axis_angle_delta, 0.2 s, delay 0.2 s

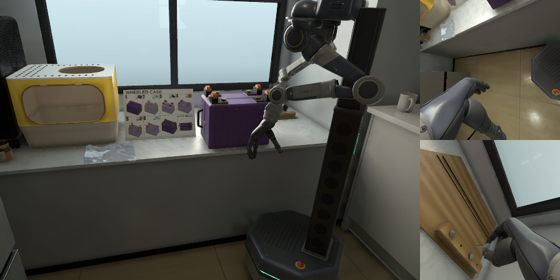R 382 -661 830, -25 -34 -91, 81 -59 1, 4, tips 15 34 124, 16 60 125, 6 44 65, -10 42 58, -22 41 52. L 127 305 869, -44 26 -86, -90 -4 44, 96, tips 15 12 123, 21 -106 124, 4 -106 125, -13 -107 122, -28 -104 102. Base. Camera -195 1326 1392, 45 -79 -41, -86 -51 3

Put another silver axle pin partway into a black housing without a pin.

right position: -4.6 0.3 1.1; rotation: 0.21 0.57 -0.79 12.0; gripper: 0.0; thumb: 0.1 0.8 -0.2; index: 0.1 -0.8 -0.2; middle: 0.0 0.1 0.0; ring: -0.1 0.0 -0.1; little: 0.0 0.0 -0.1
left position: 0.0 0.0 0.0; rotation: -0.98 -0.20 0.02 0.1
base: 0.0 0.0 0.0
